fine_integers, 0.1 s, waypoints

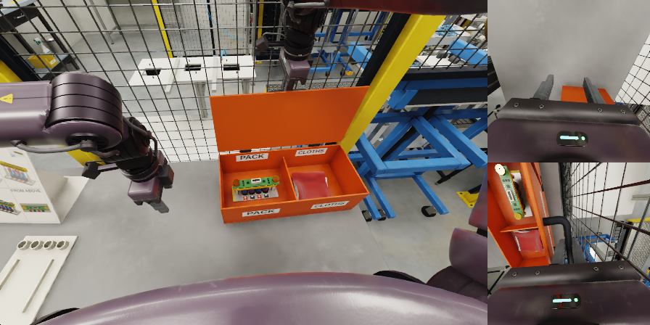R 615 -182 313, 14 0 -99, 99 2 14, 12. L 360 173 202, 0 0 -100, 100 2 0, 58. Base. Head -6 53. Camera 129 -6 628, 60 -6 -80, -10 -100 0
61477,-18203,31326,21290,21662,1501,1220,36039,17333,20178,22030,22375,-75,5846,0,0,0,-985,9191

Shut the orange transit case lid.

61636,-18235,31281,21260,21633,1577,818,36068,17252,20196,21897,22503,-52,5846,18,-44,0,-896,9181
